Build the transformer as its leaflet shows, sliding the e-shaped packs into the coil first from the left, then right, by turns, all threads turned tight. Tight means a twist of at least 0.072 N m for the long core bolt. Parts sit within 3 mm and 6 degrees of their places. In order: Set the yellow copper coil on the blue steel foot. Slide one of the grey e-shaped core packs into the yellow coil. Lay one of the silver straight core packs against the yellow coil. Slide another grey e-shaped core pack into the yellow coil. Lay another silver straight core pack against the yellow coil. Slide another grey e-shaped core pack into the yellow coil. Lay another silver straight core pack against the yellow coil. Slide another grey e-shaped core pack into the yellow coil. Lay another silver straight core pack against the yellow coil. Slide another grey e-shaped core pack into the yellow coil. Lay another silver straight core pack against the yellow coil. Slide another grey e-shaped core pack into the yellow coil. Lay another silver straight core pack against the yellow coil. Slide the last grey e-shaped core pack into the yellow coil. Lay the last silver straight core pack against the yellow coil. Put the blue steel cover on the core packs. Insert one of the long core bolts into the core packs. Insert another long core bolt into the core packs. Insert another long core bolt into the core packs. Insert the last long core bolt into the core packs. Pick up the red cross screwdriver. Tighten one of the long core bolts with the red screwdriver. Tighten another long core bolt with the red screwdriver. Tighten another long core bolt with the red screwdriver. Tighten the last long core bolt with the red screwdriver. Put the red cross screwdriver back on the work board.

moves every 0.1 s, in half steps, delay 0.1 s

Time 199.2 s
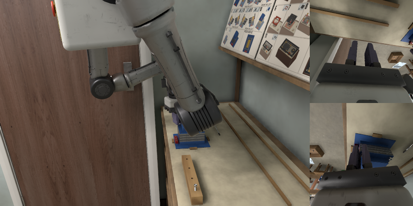C520 R520605473500600499592500538014e526560392 L517596519500600500503500400022e439567500

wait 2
R500498500
R499490502
R498478499500498500507
R500464483500492500500
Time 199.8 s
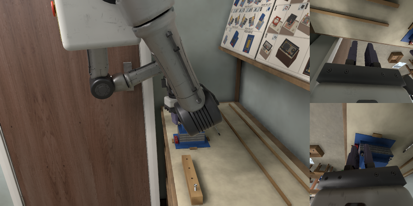C520 R519603474500600500592500539015e526559392 L517596519500600500503500400022e439567500

R500458460500484500500
R500466428500474500500
R500482404500466500500
R500494394500462500500
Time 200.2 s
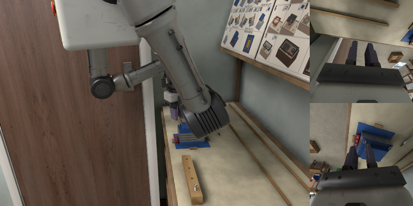C520 R519596463500600500586500551022e532559380 L517596519500600500503500400022e439567500

R500500392500460500500
R500504394500460500500
R500506392500460500500
R500508392500460500500
